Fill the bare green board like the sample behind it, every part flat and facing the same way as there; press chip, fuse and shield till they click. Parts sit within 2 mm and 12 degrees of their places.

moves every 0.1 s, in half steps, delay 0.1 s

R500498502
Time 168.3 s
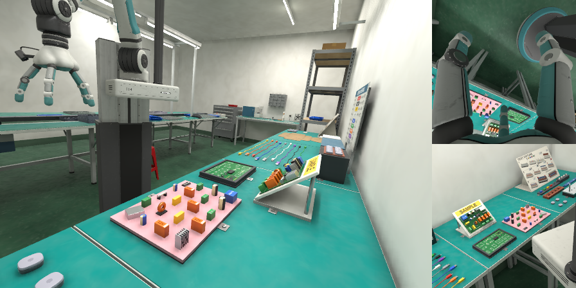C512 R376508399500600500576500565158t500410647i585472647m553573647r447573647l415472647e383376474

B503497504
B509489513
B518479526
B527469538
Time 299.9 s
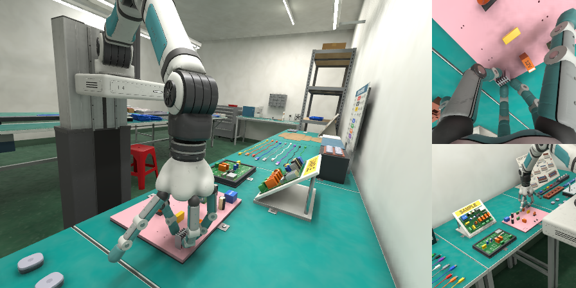C512 R486560327500600500587500451024t500480646i610465632m512516647r488517646l388464629e440431390

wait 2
Rt500501500m499499500r500499500
Rt500504500m497496500r502496500
hold
Rt500504500m497496500r503496500
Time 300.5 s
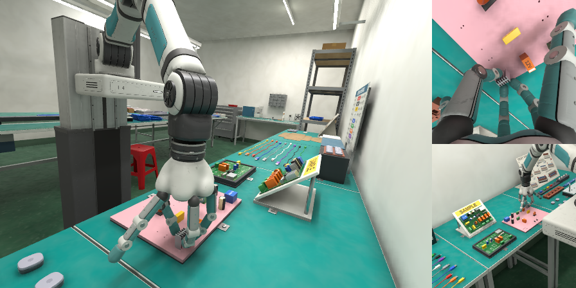C512 R486560327500600500587500451020t500482646i610465632m510514647r489515646l388464629e440431390

Rt500504500m498497500r503496500
Rt500502499i503499497m498498499r501498499l501500501
Rt500504498i500499500m498497498r502498498l505502505
Ri498500502l506502505
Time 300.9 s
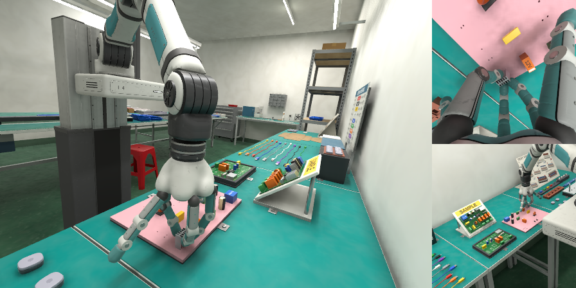C512 R486560327500600500587500451014t500485647i609465632m508512647r491512647l388464630e440431390

Rt500506498i497501503m498496498r502497499l506502505
Ri497501503l504501503
Rt500505498l506502504
R498496500i498501502m498495498l506502504
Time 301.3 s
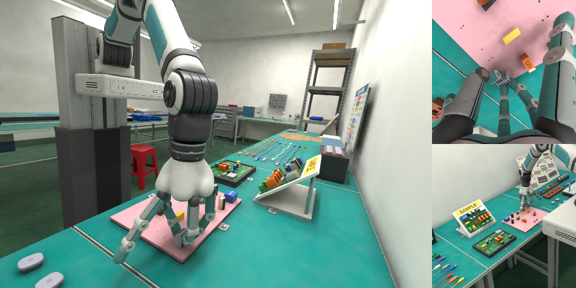C512 R486560327500600500587500451013t500486647i606465635m508512647r492512646l394466635e440431390

R498484500
R500468504r501496498l505501503
R502446514
R507432527
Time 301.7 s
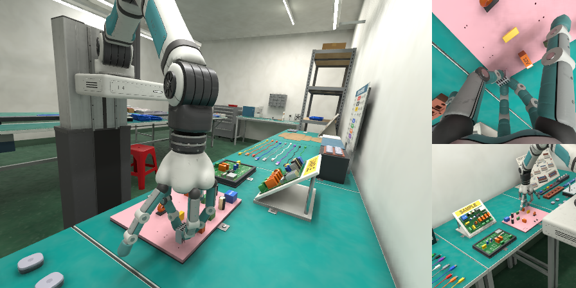C512 R486555327500600500587500451013t500486647i604466637m508512647r492512646l400468639e439429390

R517438548
R526458569
R531480582
R534494588
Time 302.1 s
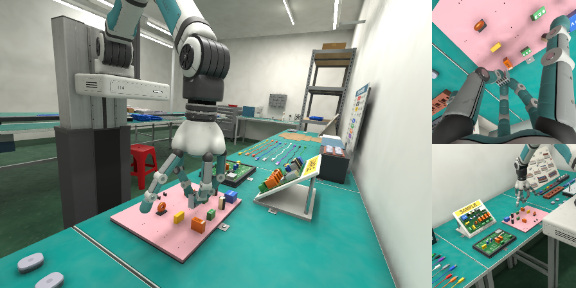C512 R491544339500600499587500451013t500485647i604467637m508512647r492512646l402468640e440416397

R534498592
R534498592m500495498r500497499
R534498592
R534498590
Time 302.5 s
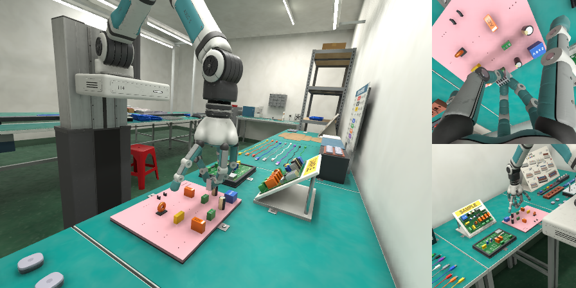C512 R499544360500600499587500451013t500485647i604467637m508511647r492512646l402468640e444410407

R534498590
R534498590
R534498592
R534498592
